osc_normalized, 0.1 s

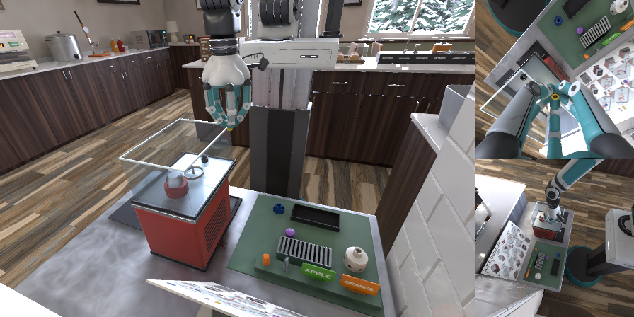R 509 -10 370, 0 0 -100, 100 -8 0, 7, tips 0 -11 146, 11 -3 146, 8 10 146, -7 10 146, -10 -3 146. Base. Camera 976 197 576, -79 -32 -53, -35 93 -4

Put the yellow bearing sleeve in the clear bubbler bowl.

[0.030, -0.142, -0.041, -0.004, -0.001, -0.005, 1.00, 0.000, 0.000, 0.000, 0.000, 0.000, 0.000, 0.000, 0.000, 0.000, 0.000, 0.000, 0.000, 0.000, 0.000, 0.000, 0.000, 0.000, 0.000]
